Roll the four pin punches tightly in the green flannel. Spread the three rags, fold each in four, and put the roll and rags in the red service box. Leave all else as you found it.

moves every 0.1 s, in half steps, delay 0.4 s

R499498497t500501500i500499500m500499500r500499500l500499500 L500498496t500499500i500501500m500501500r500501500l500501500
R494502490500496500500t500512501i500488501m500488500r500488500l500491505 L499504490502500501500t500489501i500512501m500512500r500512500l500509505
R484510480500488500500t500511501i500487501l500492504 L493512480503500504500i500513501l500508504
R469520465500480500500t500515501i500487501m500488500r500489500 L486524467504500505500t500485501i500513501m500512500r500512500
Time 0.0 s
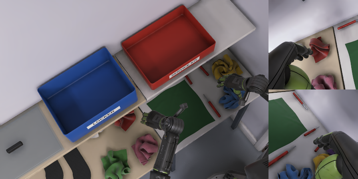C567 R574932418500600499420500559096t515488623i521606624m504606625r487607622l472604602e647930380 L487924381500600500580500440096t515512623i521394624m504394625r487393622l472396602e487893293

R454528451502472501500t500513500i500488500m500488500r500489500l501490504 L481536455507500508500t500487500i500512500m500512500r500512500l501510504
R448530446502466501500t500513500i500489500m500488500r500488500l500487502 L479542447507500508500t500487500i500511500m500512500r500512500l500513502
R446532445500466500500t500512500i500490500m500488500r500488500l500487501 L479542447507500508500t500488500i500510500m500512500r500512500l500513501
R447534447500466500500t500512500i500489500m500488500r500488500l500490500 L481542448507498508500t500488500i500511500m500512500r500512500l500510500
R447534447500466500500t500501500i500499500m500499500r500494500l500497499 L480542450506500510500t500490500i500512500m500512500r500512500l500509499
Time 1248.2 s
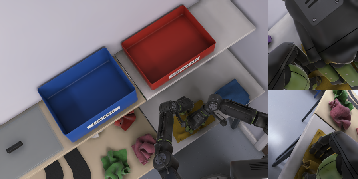C567 R534978386500600500416499446040t515519624i521574625m504572625r487572622l473574609e621932373 L524978410500600500416500446000t516468623i521453624m505454625r487453622l472451609e495907329

Rt500505500i500496500m500495500r500494500l500496500
R501504498t500505500i500496500m500495500r500494500l500496500
Rt500505500i500496500m500495500r500494500l500496500
Rt500506500i500496500m500495500r500494499l500496500
Rt500506500i500496500m500495500r500494499l500496500
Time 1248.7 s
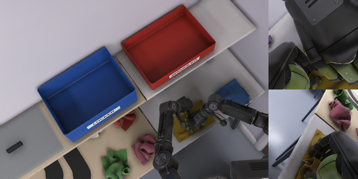C567 R534978386500600500416499446028t515523624i521569625m504564625r487563622l473565609e621932373 L524978410500600500416500446000t516468623i521453624m505454625r487453622l472451609e495907329

Rt500506500i500495500m500495500r500494500l500496500
Rt500506500i500495500m500494500r500495500l500496500
Rt500506500i500495500m500494500r500495500l500496500
Rt501507500i500495500m500494500l500496500
R501502498i500494500m500494499l500496500
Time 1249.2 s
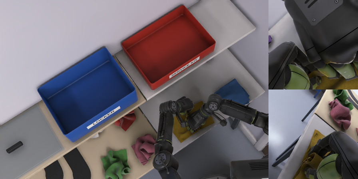C567 R534978386500600500416499446015t515530625i521563625m504557626r487553621l473559609e621932373 L524978410500600500416500446000t516468623i521453624m505454625r487453622l472451609e495907329

Rt501503499i500494500l500496500
Ri500494500m501497499l500496500
Ri500493499m501498499
Ri500492498
R502504497t501517495i499492496m500494497
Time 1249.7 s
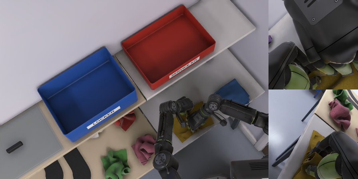C567 R534978386500600500416500446005t515534626i521557626m503551627r487547622l473553609e621932373 L524978410500600500416500446000t516468623i521453624m505454625r487453622l472451609e495907329

Rt503529489i498487494m501491496
Rt505538482i498482491m501489494
R499504497
hold
hold
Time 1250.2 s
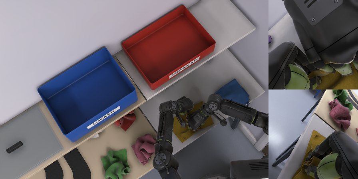C567 R534978386500600500416500446002t515533625i522551626m504549626r487547622l473549609e621932373 L524978410500600500416500446000t516468623i521453624m505454625r487453622l472451609e495907329

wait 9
R502502497
hold
R500504496
hold
hold
hold
hold
hold
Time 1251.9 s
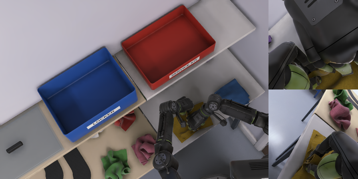C567 R534978386500600500416500446000t515536625i520552626m507549626r487547622l473549609e621932373 L524978410500600500416500446000t516468623i521453624m505454625r487453622l472451609e495907329

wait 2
R503496499 L497492496
R504486500 L497484494
R504474500 L497470494
R504462500 L497460494e472482496
R506458501501498498500 L499456493e472478496
R509460500 L499458493
R509460500500498500500 L501458494500498500500
R509462500 L504460493
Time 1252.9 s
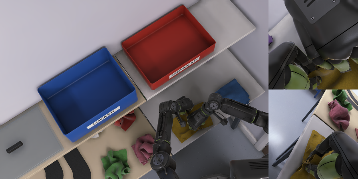C567 R535976387500600500416500446000t515536625i520552626m507549626r487547622l473549609e622931374 L523975410500600500416500446000t516467623i521453624m505454625r487453622l472451609e492906328

R507468499 L503466495500498500500
R505476498 L503476495
L502486497
hold
hold
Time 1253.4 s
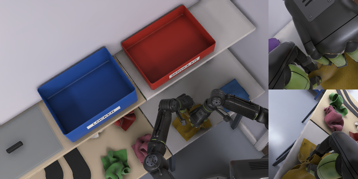C567 R537965388500600500416500445000t515536625i520552626m507549626r487547622l473549609e624928377 L523964409500600500416500445000t516467623i521453624m505454625r487453622l472451609e484902326

hold
hold
R503480495501496498500 L500482496500498500500
R506462494504494497500 L503464495502496501500
R510448494505494496500 L505448491503494499500
R513442493504492493500 L507442488501490498500
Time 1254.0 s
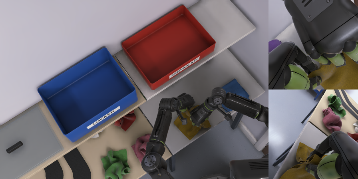C567 R538962388500600500416500445000t515536625i520552626m507549626r487547622l473549609e624928378 L524961408500600500417500445000t516467623i521453624m505454625r487453622l472451609e483900326

R514448492505488491500 L506448485501486498500e471472491
R515460490507484492500 L505460482501484498500
R517474486507480492500 L503474479502480497500
R517486486507476492500 L500486475505478496500
R517494486507474492500 L500494470505476496500
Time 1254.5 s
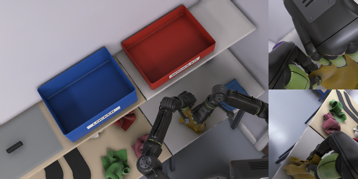C567 R540951387504600503420505440000t515536625i520552626m507549626r487547622l473549609e623924382 L526950407500600501420501440000t516467623i521453624m505454625r487453622l472451609e478897324

R518496485507474492500 L501496469505474496500
R518496485508474493500 L503496470505472496500
R517496486508474493500 L503498470506472497500
R516496488508474493500e498484512 L503498470506474497500
R516496488507474495500e503474520 L504498468505474496500
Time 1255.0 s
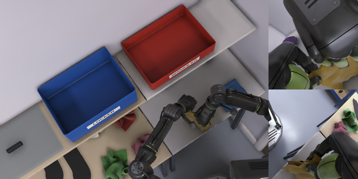C567 R545946385509599511436515425000t515536625i520552626m507549626r487547622l473549609e622920386 L526945401503600504434505425000t516467623i521453624m505454625r487453622l472451609e469893318

R516496488507474495500e506470522 L504496468506474497500
R518496489509474496500e505470519 L504496468506472497500
R517498486509474496500e504478514 L506496469506472497500
R517500486509474496500 L509500468508474498500
R516500488509474496500e501486510 L510502466508474498500
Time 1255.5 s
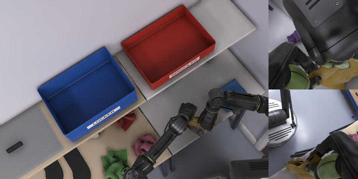C567 R550946382510597521457524413000t515536625i520552626m507549626r487547622l473549609e622916389 L528945393505599511456512411000t516467623i521453624m505454625r487453622l472451609e464896310

R515502490508474498500e507478513 L508502465507474499500
R515504490508474498500e506482510 L510504466507474499500
R516504488508474498500 L511506467509472500500
R516504488509474500500 L512506466509472500500
R515504490509474500500 L512504466509474500500
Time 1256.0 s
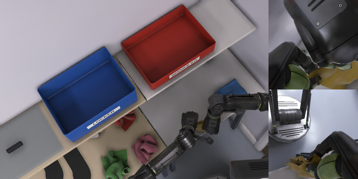C567 R554946380507594532482533407000t515536625i520552626m507549626r487547622l473549609e623910392 L530945385504598519480520404000t516467623i521453624m505454625r487453622l472451609e464906303

R515506490509474500500e506488506 L514506467509474500500
R513506489509474500500e508478511 L515508465508472502500
R513506489507474499500 L515508465508474502500
R512510491504474500500 L514512467506474501500e535530499
R511522492502476501500 L514524471503476502500
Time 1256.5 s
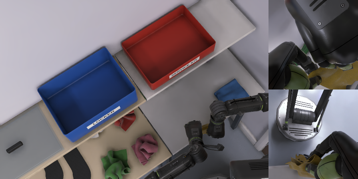C567 R558948378498591540505541409000t515536625i520552626m507549626r487547622l473549609e624908394 L533946376499596528505528404000t516467623i521453625m505454625r487453622l472451609e469917299

R508534493498478499500 L512536475503480502500
R505546496495484497500 L509546480502484501500
R503556499490488497500 L506556485497486501500
R499560502487492495500 L502562492494490499500e518516489
R497558505487494495500 L498560499494494499500e508508491
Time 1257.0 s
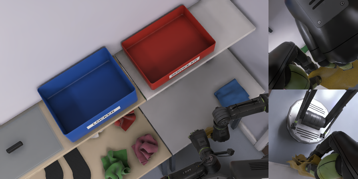C567 R561952376487590543527545415000t515536625i520552626m507549626r487548622l473549609e627905395 L537951369491594532528534410000t516467623i521453625m505454625r487453622l472451609e479927298

R497546505489496496500 L497548501493498496500e504506493
R498532503490500497500 L497534501493500496500
R498516499 L497516501
hold
L499498497
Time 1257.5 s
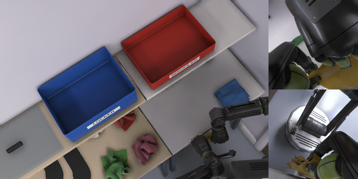C567 R561968376487594532537534413000t515536625i520552626m507549626r487548622l473549609e627910392 L538967366488595528537530412000t516467623i521453625m505454625r487453622l472451609e485933294

hold
hold
hold
hold
hold
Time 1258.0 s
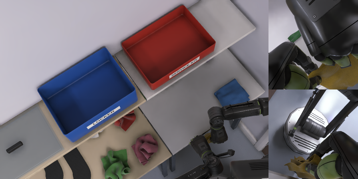C567 R560972376488595529537531412000t515536625i520552626m507549626r487548622l473549609e626912391 L538970367489596526537528411000t516467623i521453625m505454625r487453622l472451609e485933293

R496500507498500499500 L496500507498502499500
R492502518495500497500 L490502517495502497500
R485504531493500496500 L484506528490500497500
R483508539493500496500 L482508536489500496500
R482508540493500496500 L482510540489500496500t503470487
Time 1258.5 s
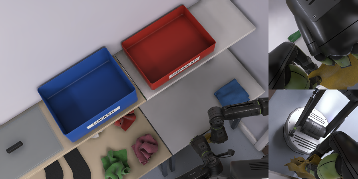C567 R560972376488595528537531412000t515536625i520552626m507549626r487548622l473549609e626911391 L538970367490596525537527411000t516467623i521453625m505454625r487453622l472451609e485933293

R483506539490500497500 L482508540490500494500e496482528
R483506539492500498500 L480506539490500494500
R482504540495502497500 L480504539489500496500
R480500539495500497500 L480502539489500496500
R482500540493500496500 L479500541490500494500
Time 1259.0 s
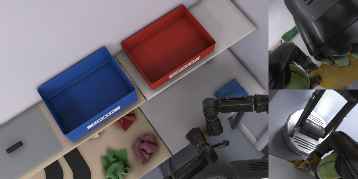C567 R556974386492597522538523410000t515536625i520552626m507549626r487548622l473549609e621911392 L534973376493598516537518409000t516467623i521453625m505454625r487453622l472451609e485931298

R481500542494500499500 L481500542490500494500
R482498540494500499500 L481498542490500497500
R482498540495500497500 L482498540490500497500e506478533
R482498540497500498500 L482498540490500494500e506476533
R480498539497500498500 L479500541490500494500e512478532
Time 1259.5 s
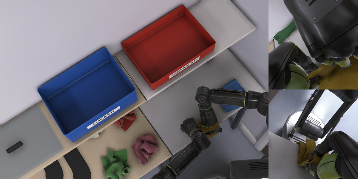C567 R551976397495599514538515409000t515536625i520552626m507550626r487548622l473549609e611910393 L528974388498600506538506408000t516467623i521453625m505454625r487453622l472451609e485927305

R480498539 L480498539489500496500e515478534
R482498540498500499500 L482496540490502497500e517476535
R484498537497500498500 L483498539490502497500
R485496531 L485498531493500496500
R491496520 L488498521495500497500
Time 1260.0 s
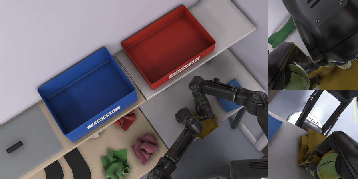C567 R546976409496600509538510408000t515536624i520552626m507550626r487548622l473549609e599907393 L523975400502600495538495408000t516467623i521453625m505454625r487453622l472451609e488921314

R496496507 L495498509
R500496500500500500500
L499498497
hold
hold
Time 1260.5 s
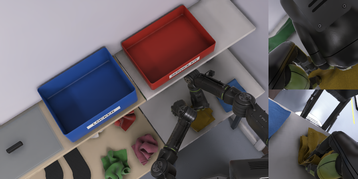C567 R542976418497600507539508408000t515536624i520552626m507550626r487548622l473549609e583902390 L519975408505599487537486408000t516467623i521453625m505454625r487453622l472451609e492916322

hold
R503486486502504501500 L501484489502502501500
R507474474504508500500 L502470480503504502500
R513460464508512502500 L506458473510508503500
R513450457510514503500 L508450470511512504500
R513446452510516503500 L508446465511516504500
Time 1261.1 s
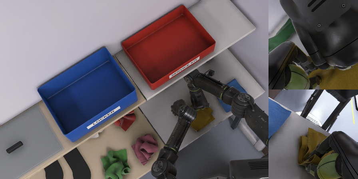C567 R542976418497600507539507408000t515536624i520552626m507550626r487548622l473549609e581901389 L519975408505599488537487408000t516467623i521453625m505454625r487453622l472451609e493915322

R512446450510518503500e562494512 L505448466512518502500e458490477
R511452447508522502500 L505454466512520502500
R511456447508524502500 L504456468511524501500
R510460446506526501500 L506460469508526502500
R508462445507528499500 L506462469506528501500
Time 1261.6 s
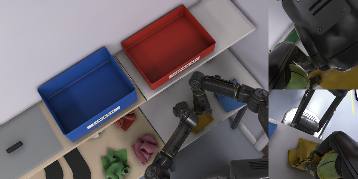C567 R544965409496599515528515405000t515536624i520552626m507550626r487547622l473549609e602904395 L521964402501600495529495404000t516467623i521453625m505454625r487453622l472451609e484916316

R505464446507530499500 L506466469505528498500
R505466446506530501500 L505464471507528499500
R502472451504528500500 L504470477505528498500
R500476459500528500500 L503476483503528499500
R497484469496528500500 L501484494500528500500
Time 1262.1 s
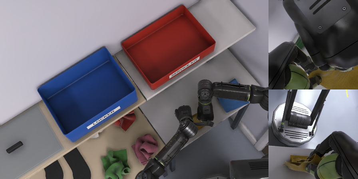C567 R547955397498598522509522403000t515536624i520552626m507550626r487547622l473549609e615904396 L523953395499600505509505401000t516467623i521453625m505454625r487453622l472451609e474913309

R495492476495528502500 L500490500498528499500
R493496480492528502500 L500494504498528499500e485474506
R492496482491526504500 L500496504497528501500
R491494483491526504500 L500496504497528501500
R489494482493528505500 L501494503497528501500
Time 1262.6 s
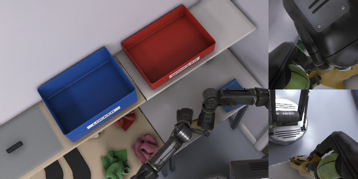C567 R548947383506597525480525405000t515536624i520552626m507549626r487547622l473549609e619905396 L524946389502600509480509402000t516467623i521453625m505454625r487453622l472451609e466909305

R489496482493528505500 L503496502497528501500
R489498482493528505500 L503496502497526501500
R489496482493528505500e514504496 L503498502497526501500
R489496482494528506500 L503496502497528501500
R488496484494526506500 L506496501499528502500
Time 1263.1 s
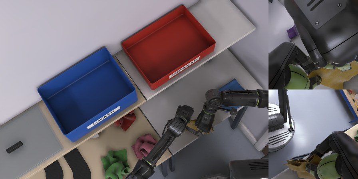C567 R545946379508599515455517412000t515537624i520552626m507549626r487547622l473549609e622907394 L524945391503600505455506411000t516467623i521453625m505454625r487453622l472451609e464902307

R488496484494526506500 L506494501498528503500
R487496486493528508500 L504496500498528503500
R487496486493528508500 L507496499499528502500
R485496485496528507500 L507496499496528503500
R485498485496526507500 L507496499496526503500
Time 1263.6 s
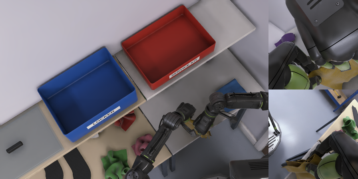C567 R543946374507600507435510425000t515537624i520552626m507549626r487547622l473549609e626909393 L525945392503600502435504424000t516467623i521453625m505454625r487453622l472451609e465899310

R491498491497516505500 L504496497499516502500
R498498495499506502500
hold
R499498497 L499498497500500500500
hold
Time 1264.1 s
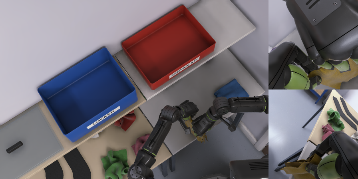C567 R538945370501600500416501446000t515537624i520552626m507549626r487547622l473549609e630912390 L526944392500600499416500445000t516467623i521453625m505454625r487453622l472451609e469898316

hold
R492498493499510502500 L502500497500514504500
R486498488500522504500 L506500494498526508500
R485498487500528504500 L509498496497528510500
R485498487499528506500 L510498494495528509500
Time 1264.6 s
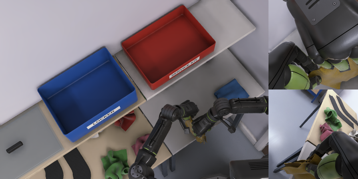C567 R538945370500600500414500449000t515537624i520552626m507549626r487547622l473549609e630913390 L527944392500600499415499448000t516467623i521453625m505454625r487453622l472451609e469898316

R484498488499528506500 L510498494495528509500
R484498488499528506500 L508498493497528510500
R482498488499528506500 L509498491500528509500e520484522
R482498488500526504500 L510498490500526509500
R484498488500526504500 L508498491500526509500
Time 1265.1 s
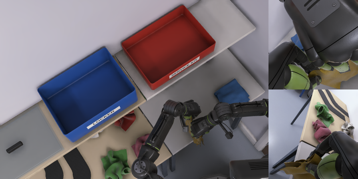C567 R534945368496600499406496465000t515537624i520552626m507549626r487547622l473549609e630915388 L528944392493600497406492466000t516467623i521453625m505454625r487453622l472451609e473896321

R483500490500528504500 L509498489498528508500
R483498493502528505500 L509498489500528509500
R484498491502528505500 L510498487500528509500
R485500489502528505500 L509498484500526509500
R486500488502528505500 L511498481502526508500
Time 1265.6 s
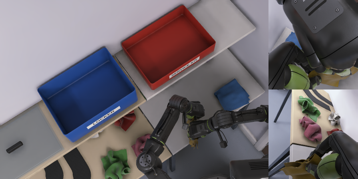C567 R530946365491600499401491491000t515537624i520552626m507549626r487547622l473549609e629921384 L530944390483599499402483492000t516467623i521453625m505454625r487453622l472451609e478892326

R488502484502526505500 L513500477503528506500
R492502482503526506500 L516502475502528505500
R495502481503528506500 L517502473501528507500
R496504482503528506500 L517502470502528508500
R495504484503528506500 L515502469503528506500e501494503
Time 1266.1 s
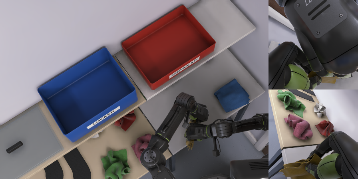C567 R526946364487599502402487515000t515537624i520552626m507549626r487547622l473549609e624928377 L532945388476597503404476515000t516467623i521453625m505454625r487453622l472451609e482891330

R495504484503528506500 L515502469502528505500e503492504
R495502484503528506500 L515502469503528504500
R495502484504528505500 L513502468504528505500
R495506484504530505500 L512504466504528505500
R497508485504530505500 L514506467503528504500
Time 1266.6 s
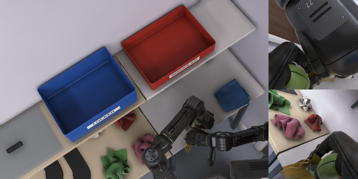C567 R524947360482598508410481540000t515537624i520552626m507549626r487547622l473549609e620936367 L536946381472595512413469539000t516467623i521453625m505454625r487453622l472451609e484890331

R497512485505528503500 L512512466499528502500
R498516483503526502500 L512516466498526499500
R499516486502522501500 L509516471497522496500
R499514490500516500500 L506512478497516498500
R499508493500508500500 L501506489498508499500
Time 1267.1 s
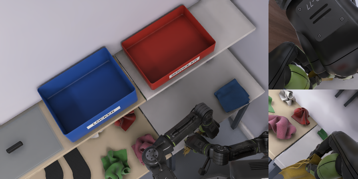C567 R522948356480597517427474564000t515537624i520552626m507549626r487547622l473549609e614943355 L541947372473593524430464562000t516467623i521453625m505454625r487453622l472451609e484890330

hold
L501498498
hold
hold
hold
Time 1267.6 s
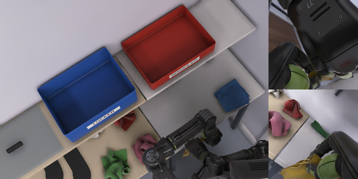C567 R522952353483596522440472575000t515537624i520552626m507549626r487547622l473549609e611946347 L543951366478594526442466574000t516467623i521453625m505454625r487453622l472451609e484893330

L501498498
L503500499
hold
hold
hold
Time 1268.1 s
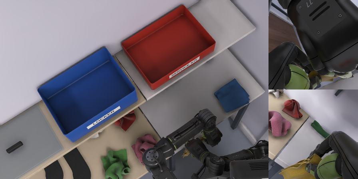C567 R522953353483596522440472575000t515537624i520552626m507549626r487547622l473549609e611946347 L543951366479594526442466574000t516467623i521453625m505454625r487453622l472451609e483893330

hold
hold
hold
R501504498e496506507 L499504497e499502502
R501518498e496520507 L499518497e499516502
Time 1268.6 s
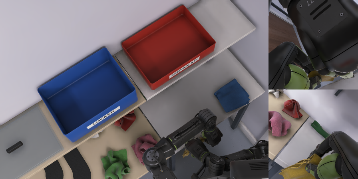C567 R522952353483596522440472575000t515537624i520552626m507549626r487547622l473549609e611946347 L543951366479594526442466574000t516467623i521453625m505454625r487453622l472451609e484893330

R499534497e498534503 L499534497e500536500
R499546497e503540499 L501546498e501546498
R501550498e505542498 L501550498e503546499
R501544498e503542499 L501544498e502542501
R501538498e497540501 L500538500e500540500
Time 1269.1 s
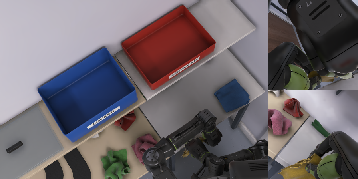C567 R522956354483596522440472575000t515537624i520552626m507549626r487547622l473549609e611947348 L543955366479594526442466574000t516467623i521453625m505454625r487453622l472451609e484895330

R499536497e497540501 L500536500e500540500
R499530497e495540502 L501530498e499536502
R501516498e492530502 L499516497e497524501
Re496512500 L499502497
hold
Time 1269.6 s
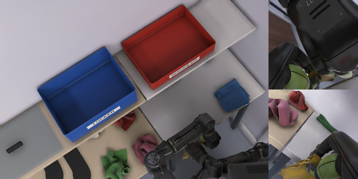C567 R522969353483596522440472575000t515537624i520552626m507549626r487547622l473549609e612959348 L543968367479594526442466574000t516467623i521453625m505454625r487453622l472451609e484907330

hold
hold
hold
hold
hold
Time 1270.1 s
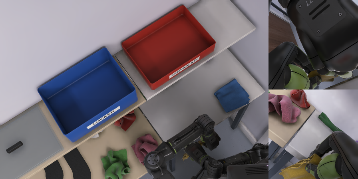C567 R522972353483596522440472575000t515537624i520552626m507549626r487547622l473549609e611965348 L543971366479594526442466574000t516467623i521453625m505454625r487453622l472451609e484912330

R493500508497500498500 L496500507498500499500
R486502517493500496500 L489504515497500496500
R478506527491502495500 L482506524494500494500
R475508532491502492500 L475508532492500493500
R473508535491500492500 L474508534491500492500
